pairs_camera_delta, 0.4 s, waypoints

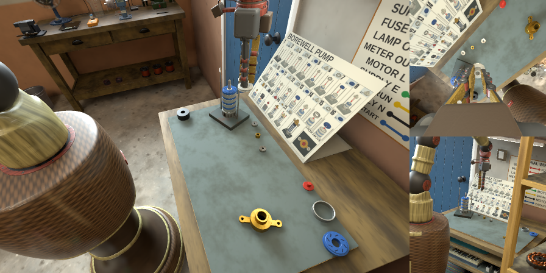R 117 -166 558, 8 69 72, -41 68 -61, 15. Base. Camera 555, -8 -69 -72

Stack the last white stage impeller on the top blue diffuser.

position x=-27 y=-70 z=+64 rotation rx=-0.3 ry=-4.5 rz=-4.2 grip=-3
